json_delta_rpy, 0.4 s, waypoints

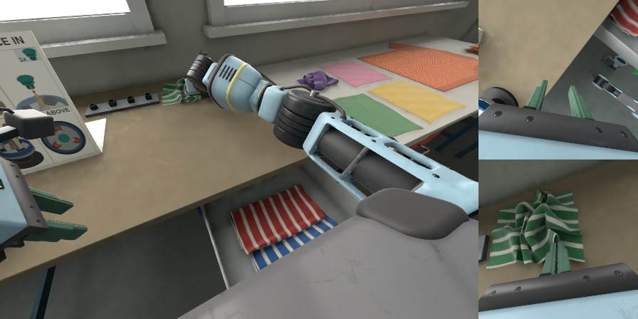R 861 -163 828, 75 -11 -65, -14 -99 1, 2. L 416 169 911, 19 -3 -98, -91 -38 -16, 42. Base. Head -25 50. Camera 228 -32 1154, 58 -27 -77, -42 -91 0

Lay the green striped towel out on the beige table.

{"right": {"position": {"x": -67.3, "y": -37.5, "z": 5.3}, "rotation": {"roll": 0.3, "pitch": 3.8, "yaw": 2.8}, "grip": 0.02}, "left": {"position": {"x": 56.3, "y": -70.1, "z": -8.7}, "rotation": {"roll": -17.1, "pitch": 1.4, "yaw": 18.8}}, "base": {"forward": 0.0, "left": -0.1, "turn_left": 0.0}, "head": {"pan": 0.1, "tilt": 0.1}}
